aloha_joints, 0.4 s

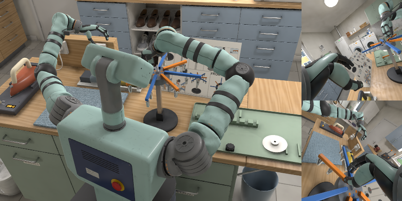R joints 108 38 -64 99 115 -72 50, 409 110 1212, -3 9 -100, 47 88 7, 18, tips 12 24 104, 20 54 105, 6 55 105. L joints 57 75 -13 56 163 -110 -5, 516 428 1215, 4 -54 -84, -64 64 -43, 48, tips 13 -9 104, 18 -70 105, 3 -70 105. Torso joints 283. Base. Camera -454 -434 1879, 65 41 -64, 48 -87 -7
[0.988, 1.306, -0.224, 0.986, 2.850, -1.922, -0.083, 0.59, 0.013, -0.009, 0.104, 0.018, -0.070, 0.105, 0.003, -0.070, 0.105, 1.890, 0.656, -1.123, 1.725, 2.005, -1.265, 0.865, 0.22, 0.012, 0.024, 0.104, 0.020, 0.054, 0.105, 0.006, 0.055, 0.105, 0.283, 0.000, 0.000, 0.000]

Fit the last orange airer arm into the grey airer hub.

[0.989, 1.305, -0.225, 0.985, 2.849, -1.921, -0.083, 0.59, 0.013, -0.009, 0.104, 0.018, -0.070, 0.105, 0.003, -0.070, 0.106, 1.806, 0.839, -1.006, 1.675, 2.265, -1.414, 0.550, 0.24, 0.013, 0.023, 0.104, 0.020, 0.055, 0.105, 0.006, 0.055, 0.105, 0.283, 0.000, 0.000, 0.000]
